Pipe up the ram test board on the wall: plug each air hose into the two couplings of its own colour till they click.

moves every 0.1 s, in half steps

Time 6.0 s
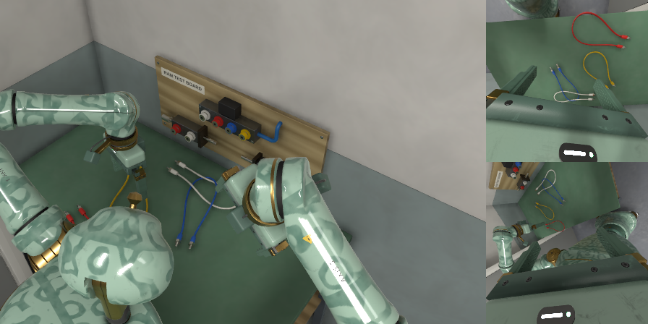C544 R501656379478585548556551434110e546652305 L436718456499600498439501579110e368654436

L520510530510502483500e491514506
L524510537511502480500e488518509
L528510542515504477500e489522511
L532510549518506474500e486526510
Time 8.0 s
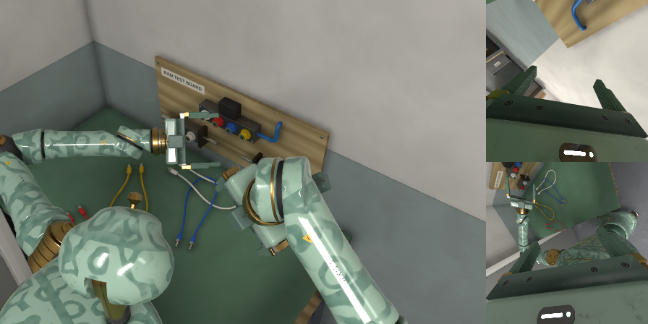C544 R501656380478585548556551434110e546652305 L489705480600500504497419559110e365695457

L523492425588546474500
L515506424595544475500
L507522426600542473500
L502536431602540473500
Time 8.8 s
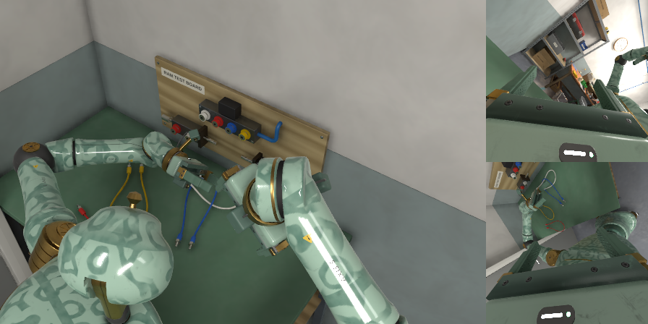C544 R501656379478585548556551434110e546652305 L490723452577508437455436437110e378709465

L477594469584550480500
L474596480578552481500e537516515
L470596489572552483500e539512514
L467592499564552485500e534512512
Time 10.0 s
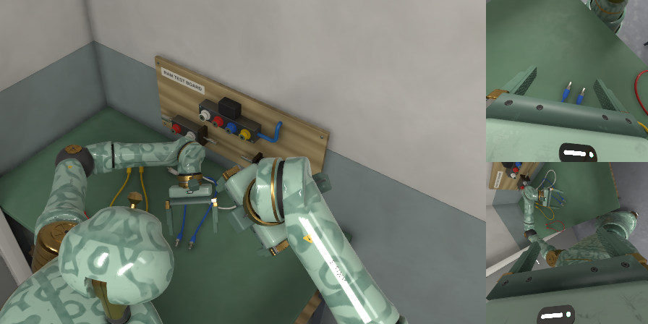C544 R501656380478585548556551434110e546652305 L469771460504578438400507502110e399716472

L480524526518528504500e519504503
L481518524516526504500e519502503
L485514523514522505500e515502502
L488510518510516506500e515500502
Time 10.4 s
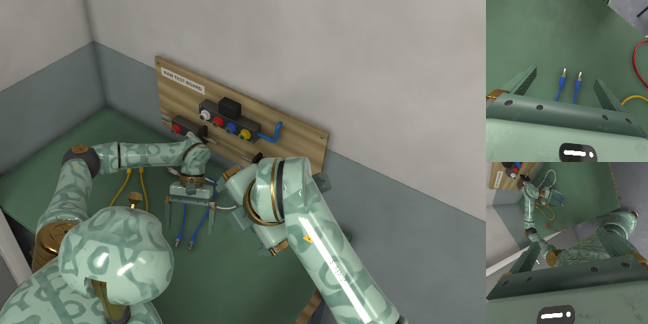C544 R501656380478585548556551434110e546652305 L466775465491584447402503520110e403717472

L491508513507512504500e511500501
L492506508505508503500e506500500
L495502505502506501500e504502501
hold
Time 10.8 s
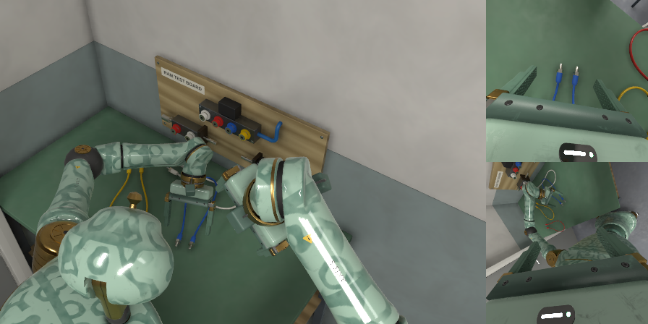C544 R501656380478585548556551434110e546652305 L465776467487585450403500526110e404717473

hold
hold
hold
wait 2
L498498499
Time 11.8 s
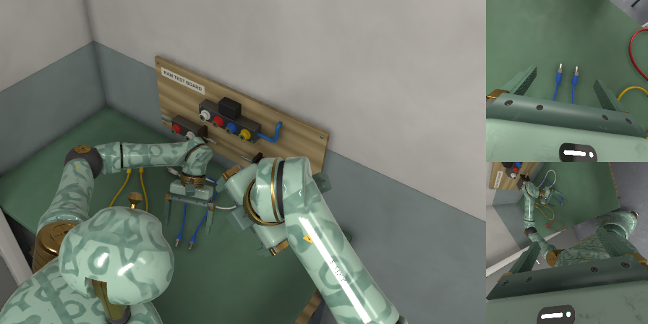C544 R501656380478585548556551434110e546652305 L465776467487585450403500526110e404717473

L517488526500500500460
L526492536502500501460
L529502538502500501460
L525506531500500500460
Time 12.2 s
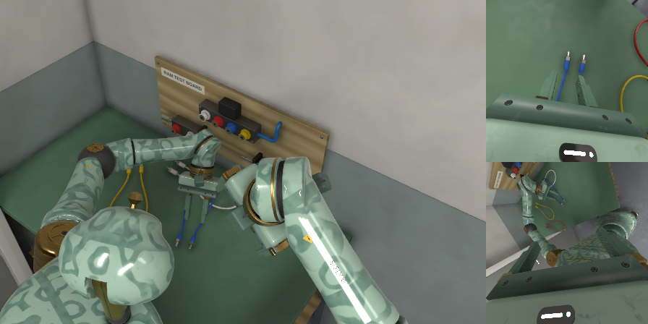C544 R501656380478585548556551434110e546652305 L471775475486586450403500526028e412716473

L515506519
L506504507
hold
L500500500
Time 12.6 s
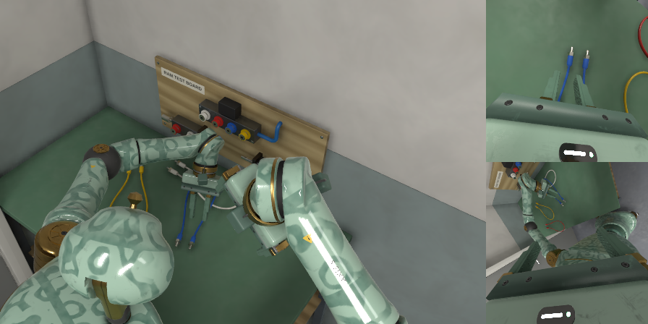C544 R501656380478585548556551434110e546652305 L472776477486586450403500526028e416717473

hold
L499500498
L495510489500498500500
L490522478500496500500
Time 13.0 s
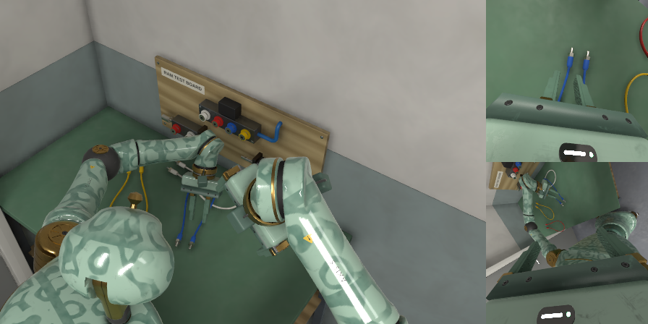C544 R501656380478585548556551434110e546652305 L471778475487586450403500525028e415717473

L486532471500494500500
L485536469500494500500
L488534472500494500500
L491532473500496500500
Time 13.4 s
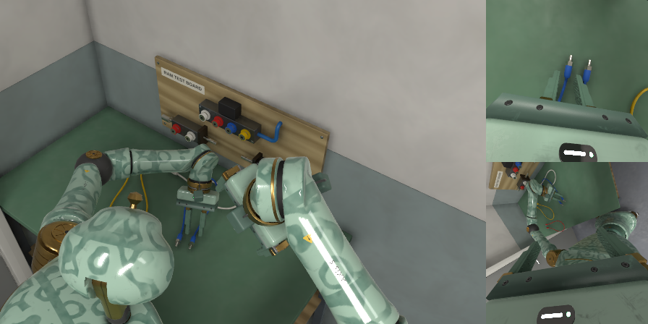C544 R501656380478585548556551434110e546652305 L469784469489586450402500521028e410721472

L492526479
L494520485
L497516488
L497518488
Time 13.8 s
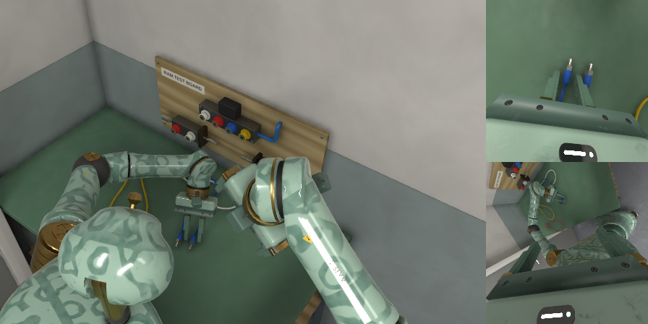C544 R501656379478585548556551434110e546652305 L468788467489586450402500520029e408723472

hold
hold
L496510485
L495504481
L495502483
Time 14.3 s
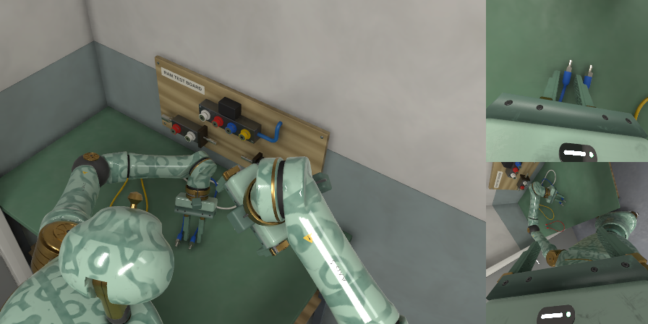C544 R501656380478585547556551434110e546652306 L468788466489586451402499521028e407723472

L497502488498500499472
hold
hold
hold
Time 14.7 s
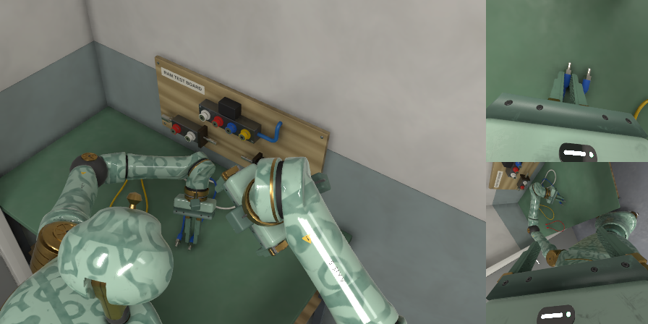C544 R501656379478585548556551434110e546652305 L467787465489586450402500521013e407723472

L501502498
L504486499502496499500
L511466501504490499500
L522448506508466498500
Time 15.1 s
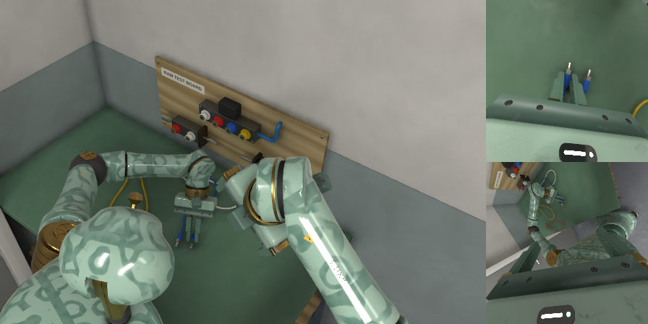C544 R501656380478585548556551434110e546652305 L469784465491586450401500517013e406722472

L534444510508442500500
L540452512506426500500
L543464513506416500500
L545468513504412501500
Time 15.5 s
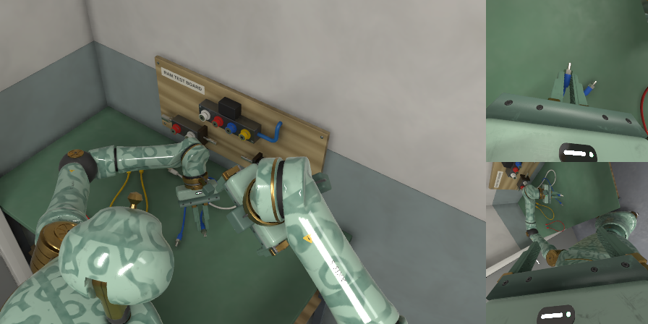C544 R501656380478585548556551434110e546652305 L476775467511589456404499473013e400720471

L545470513502414501500
L547474512502414501500
L548476510502412499500
L548478510500412500500
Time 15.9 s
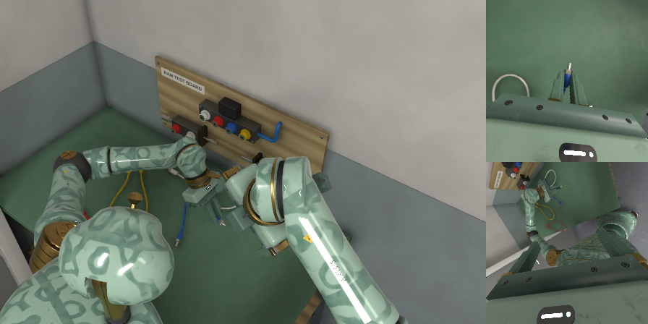C544 R501656380478585548556551434110e546652305 L486769470533591475440500420013e397721471

L548478510498414501500
L548480510498414501500
L550482509499412498500
L550486507501414498500
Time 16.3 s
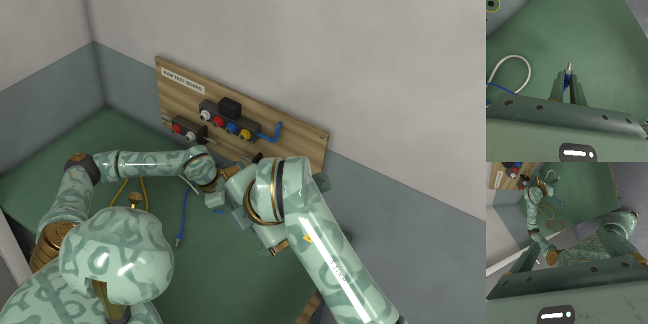C544 R501656380478585548556551434110e546652305 L498764472541591504511500401013e404723471

L548488508501414498500
L548488508501418496500
L548490508503428495500e579484500
L547494512505442495500e575468501
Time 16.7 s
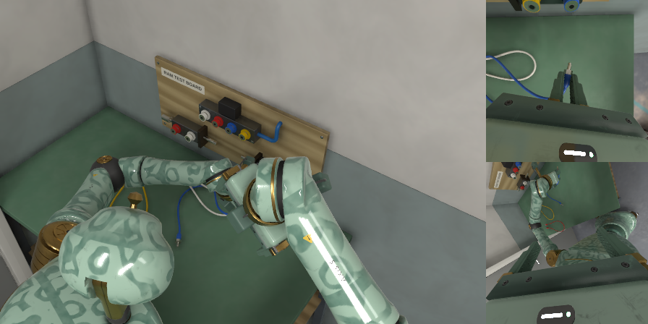C544 R501656380478585548556551434110e546652305 L509762475534589529565500424013e421724471

L546494519505458495500e566468499
L536496519503478497500e545478496
L523496517503492497500e524486498
L508498508
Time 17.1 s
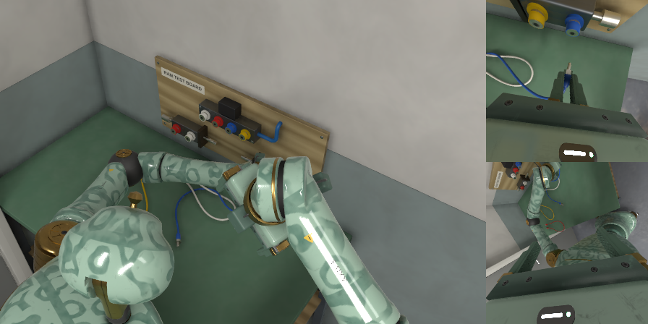C544 R501656380478585548556551434110e546652305 L517761479529587538579500439013e431719471

hold
hold
hold
L505494509500498500500
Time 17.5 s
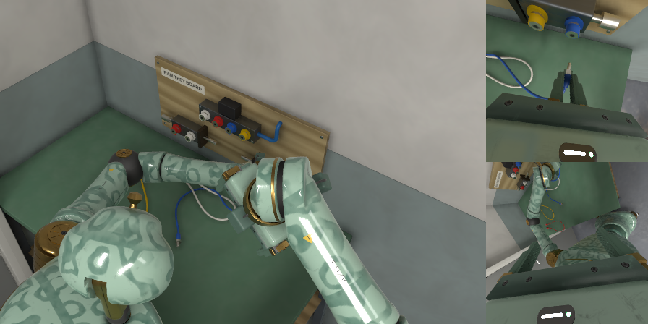C544 R501656380478585548556551434110e546652305 L518762479530587539579500439013e431719471

L510488520e509484502
L511486526500498500500e509476502
L512486528500496500500e513474501
L513490524e512482499
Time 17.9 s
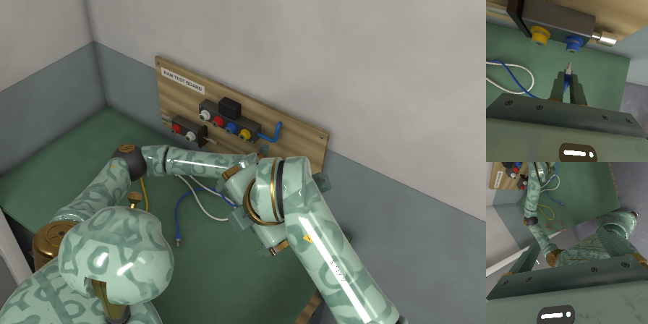C544 R501656380478585548556551434110e546652305 L521759485529587539581500441013e433714471

L513496519e512488499
L510498514e508488500
L507498511e506490500
L504498507e508490500
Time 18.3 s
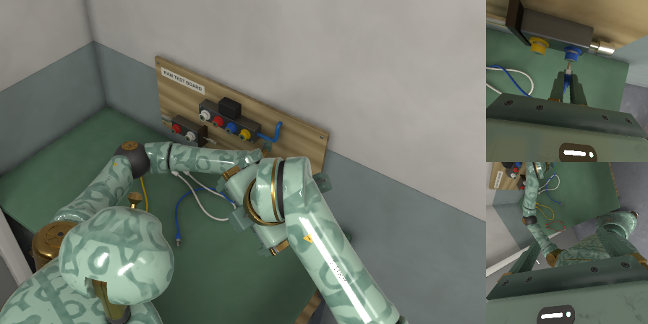C544 R501656380478585548556551434110e546652305 L523759488529587539581500441013e435712471

L506498507e506490498
L506498507
L504498507
hold
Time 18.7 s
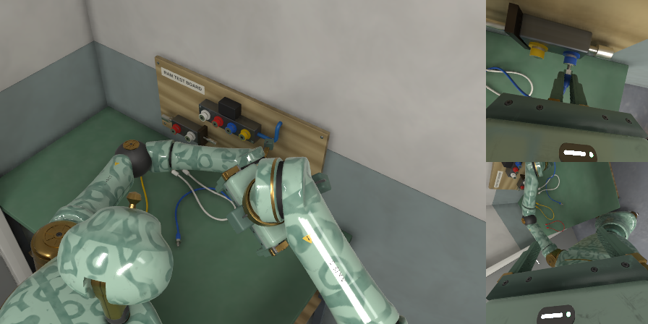C544 R501656379478585548556551434110e546652305 L524759489529588539581500441013e436710471

hold
L506500509502500499500
L510500514
L513502517503500497500
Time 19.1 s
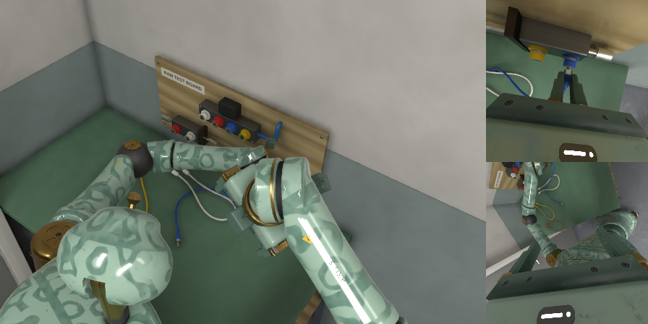C544 R501656379478585548556551434110e546652305 L524759490528588539581500441013e437710470

L513502519
L514502521505502497500
L513502519
L511502518503500497500
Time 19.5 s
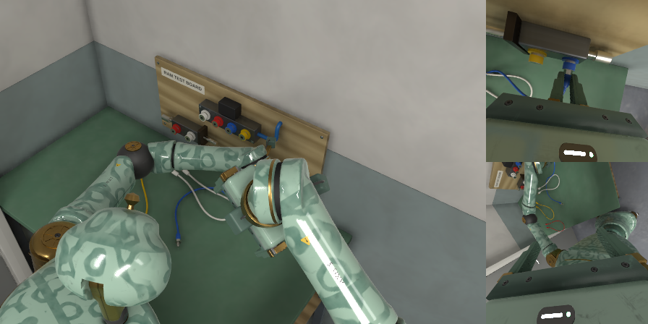C544 R500655379478585548556551435110e546652305 L525759492529587540581500441013e438711470

L510502516501500498500
L507500511
L503500505
L500500500
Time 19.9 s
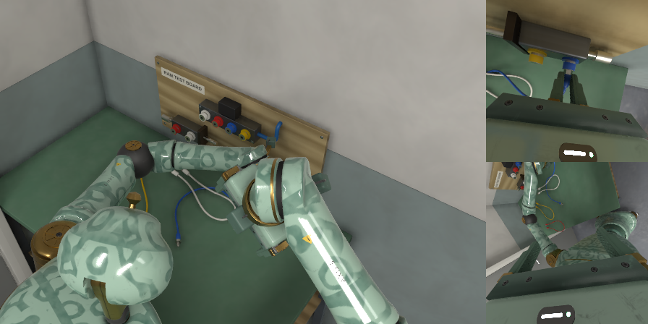C544 R501656379478585548556551434110e546652305 L525759492529587540581500441013e438711470

L497500497500500500500
hold
hold
L499500496500500500516
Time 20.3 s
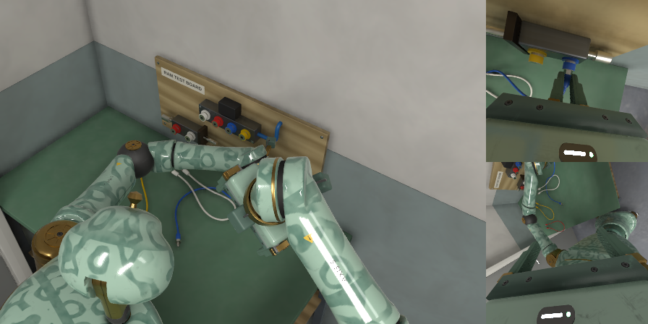C544 R501656380478585548556551434110e546652305 L525759492529587540581500441013e438711470

hold
hold
hold
L498496499
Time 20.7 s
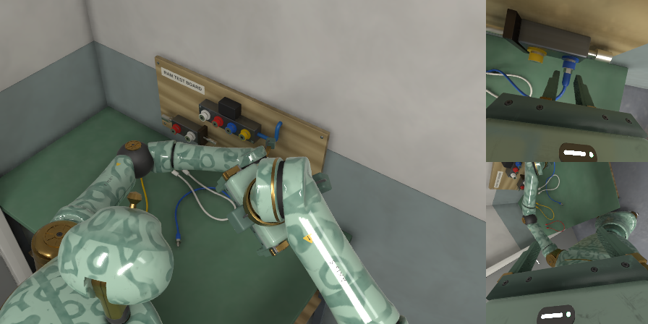C544 R501656380478585548556551434110e546652305 L525759491529587540581500441029e437711470

L493480496
L482466494
L456462506500492500500
L430470523498480501500
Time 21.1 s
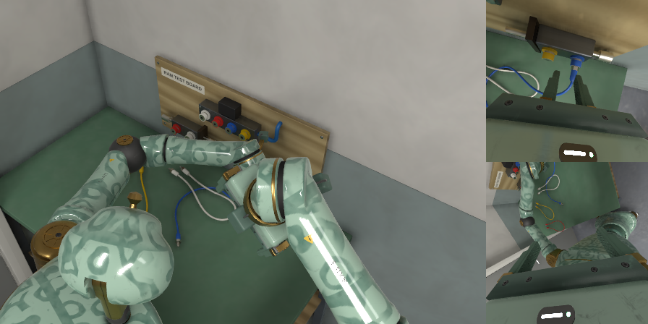C544 R501656379478585548556551434110e546652305 L518752492527587541583500445029e433708472

L410498534496468501500
L399526541493458504500
L396544544491454505500
L398548544491454505500
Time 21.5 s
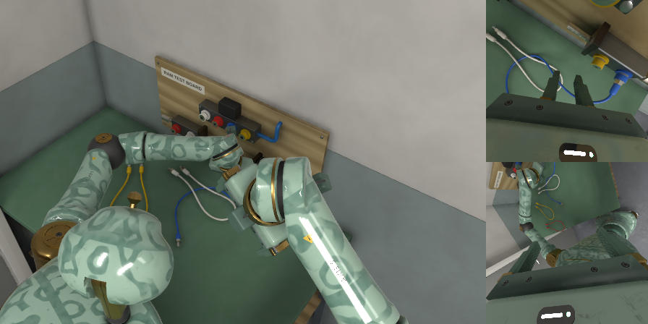C544 R501656380478585548556551434110e546652305 L497759501512590542596500473029e420708474

L398550546490454503500
L401550549490454501500
L404546553490456501500
L408540558490458501500
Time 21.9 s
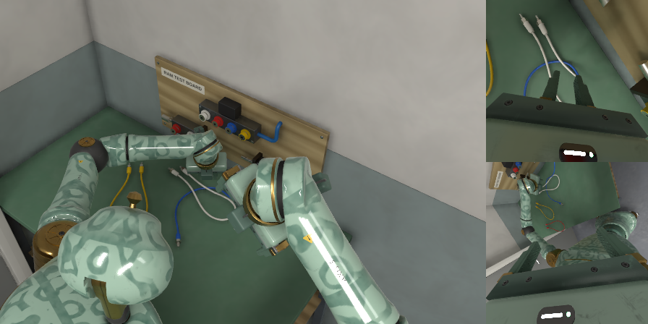C544 R501656380478585548556551434110e546652305 L475769512498593537600500507029e408712474

L415530562490464501500
L428522563492472500500
L447514558496484499500
L462508552498492499500
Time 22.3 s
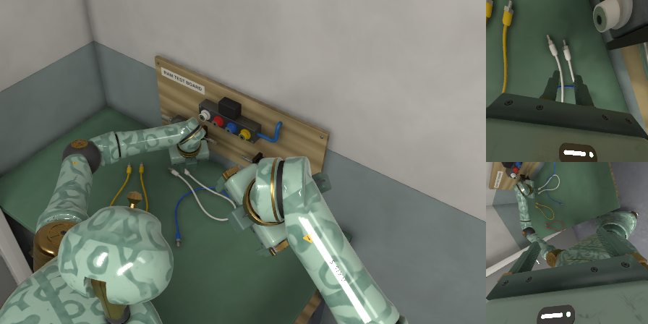C544 R501656380478585548556551434110e546652305 L462774524492595531597500525029e404713473

L479506539
L490508523500500500500
L497506511
hold
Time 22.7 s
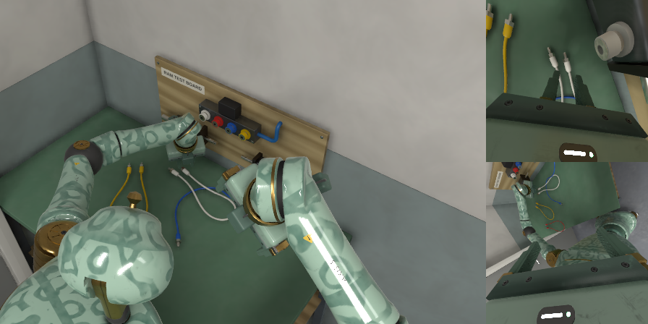C544 R501656380478585548556551434110e546652305 L459775530492595530597500526029e405714473

hold
L499498498
L500500500500498500497
L501512502507490502500
L503524505514482505500
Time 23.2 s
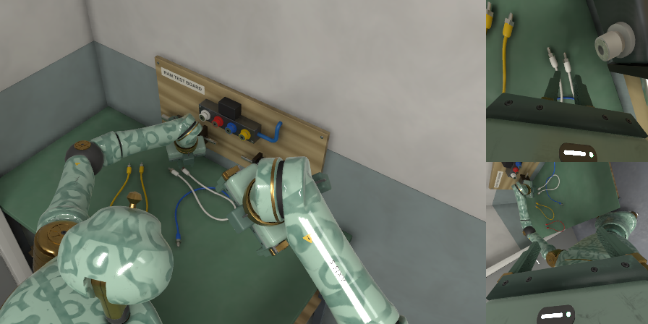C544 R501656380478585548556551434110e546652305 L459776530490594532596500529026e406714473

L502528508519474507500
L500526508521468509500
L498526507521468509500e537508500
L498524507517474508500e539502500
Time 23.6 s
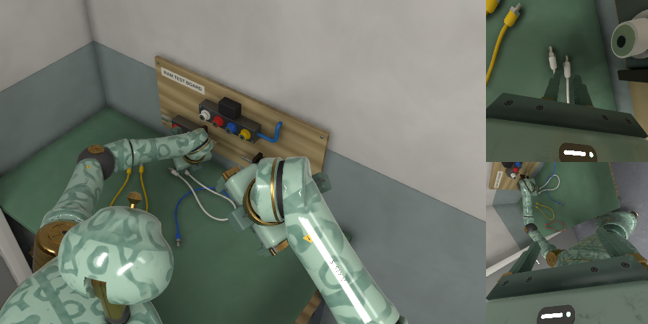C544 R501656380478585548556551434110e546652305 L460783532477588541587500549026e413717473

L496520509510486506500e529502499
L494520510e516504500
L492516508e506502500
L495510505e504500501
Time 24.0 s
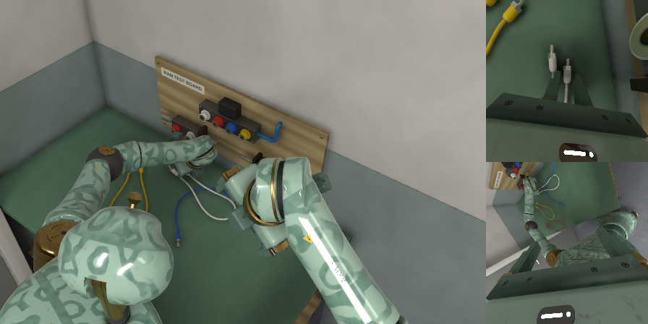C544 R501656380478585548556551434110e546652305 L459787534471585543584500555026e417718473

L497508503
hold
hold
hold
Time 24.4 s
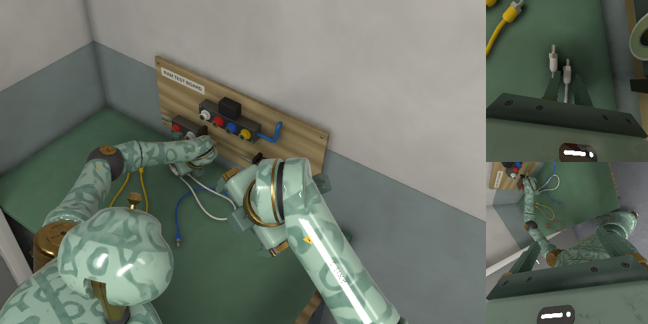C544 R501656379478585548556551434110e546652305 L459787534471585543584500555026e418717473

L499504502
hold
hold
L497502503499500498474
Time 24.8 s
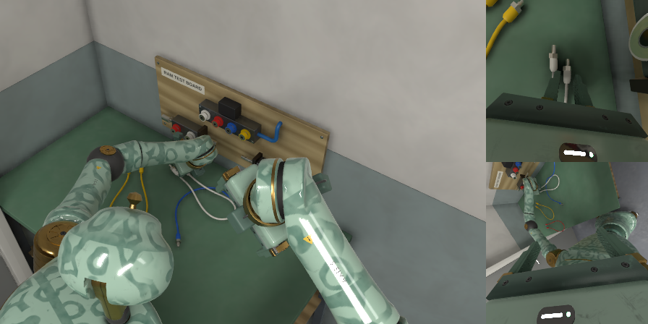C544 R501656379478585548556551434110e546652305 L459787534471586543584501555026e418717473

hold
hold
hold
L498500499
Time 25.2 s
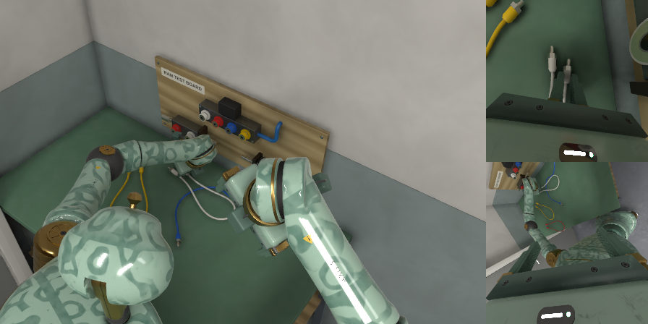C544 R501656379478585548556551434110e546652305 L458787535472586543583500555013e417717473

L494484493500502500500
L489464482498506499500
L478442464495524497500
L470426448493544498500
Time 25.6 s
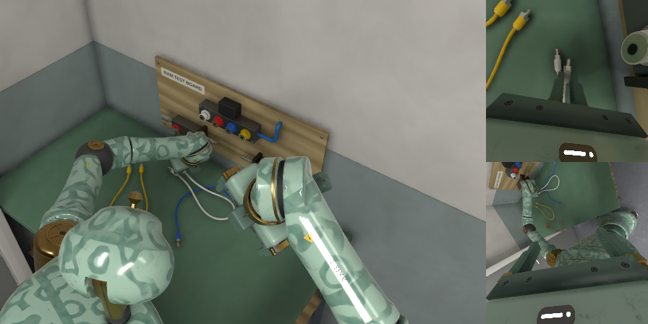C544 R501656380478585547556551434110e546652305 L456780531476587544588500548013e408713474

L477406446491564498500
L496392455492580500500
L520384474494586500500
L535382491496586501500
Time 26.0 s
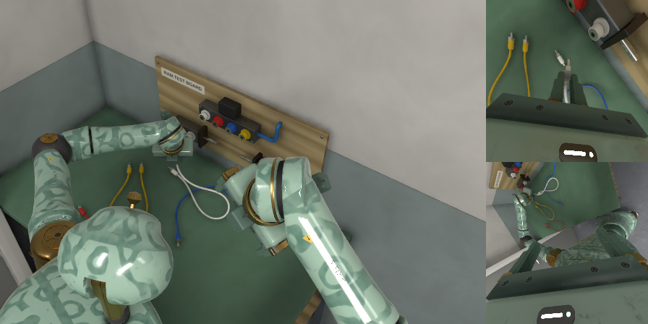C544 R501656379478585548556551434110e546652305 L455758521503589545600500494013e387704470

L540386502500582500500
L536396505504570499500
L527414501505548497500
L520430499505528497500
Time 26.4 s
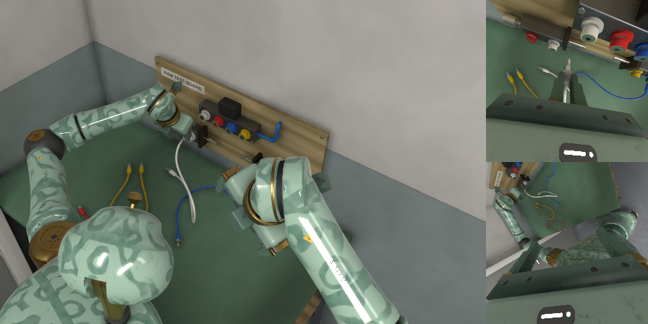C544 R501656380478585548556551434110e546652305 L463736522525588539584500446013e385701469

L516454506505514497500
L513478511505504497500
L509492510
hold
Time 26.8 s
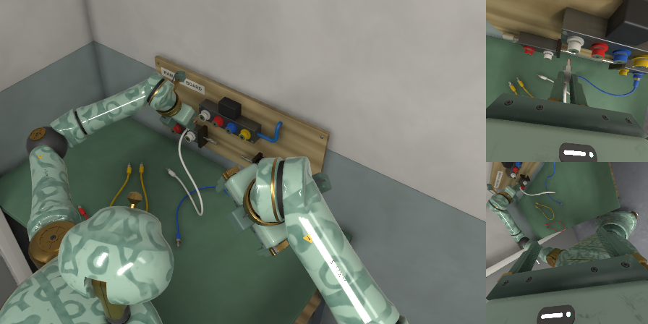C544 R501656380478585548556551434110e546652305 L466730523530587540581500441013e387699470

hold
hold
hold
hold
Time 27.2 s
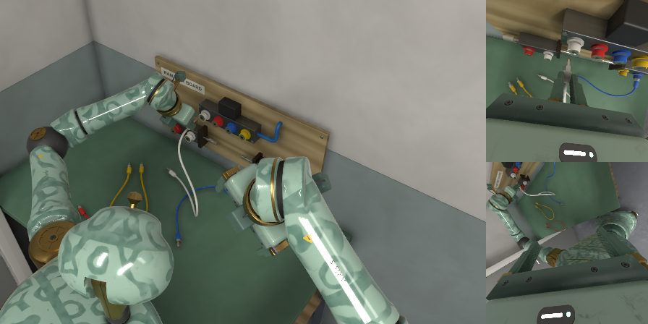C544 R501656380478585548556551434110e546652305 L466730523530586540581500441013e387699470

hold
hold
hold
hold
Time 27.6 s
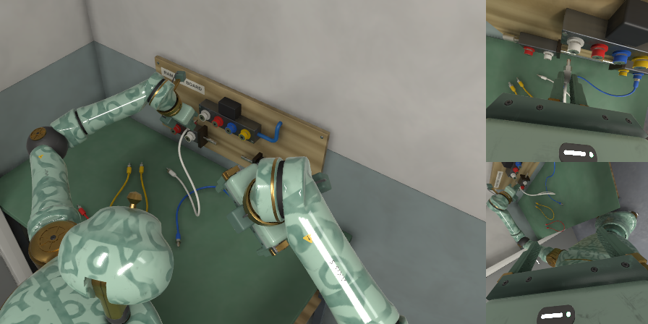C544 R501656380478585548556551434110e546652305 L466730523530586540581500441013e387699470

hold
hold
L507500502500506500500
L512500505500512500500
L512500507500510500500
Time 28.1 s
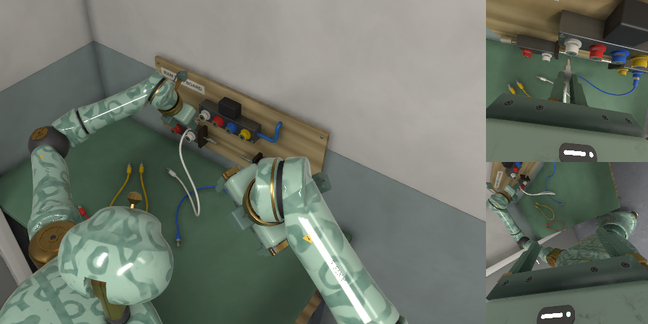C544 R501656380478585548556551434110e546652305 L467730524531587539578500437013e388699470

L508500506
L506500507
L506498507
L506498507
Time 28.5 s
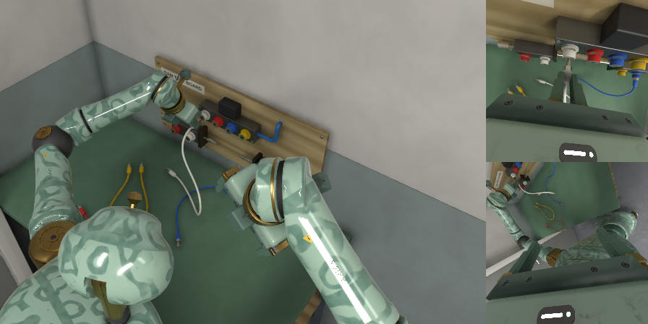C544 R501656380478585548556551434110e546652305 L469730526532587538577500436013e390699471

L505498509
hold
hold
hold
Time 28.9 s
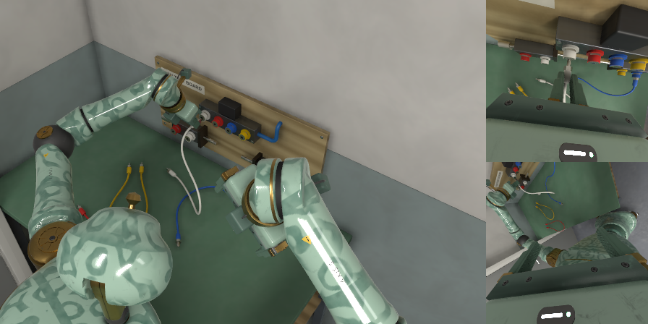C544 R500656379478585548556551434110e546652305 L469730526531587537577500436013e391699471

L502500501
L497500497
L494500491
L493500488
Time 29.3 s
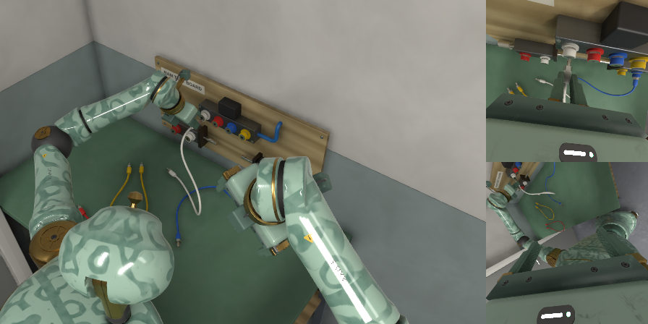C544 R501656380478585548556551434110e546652305 L468730525532586539577500436013e389700470

L494498491
hold
hold
hold
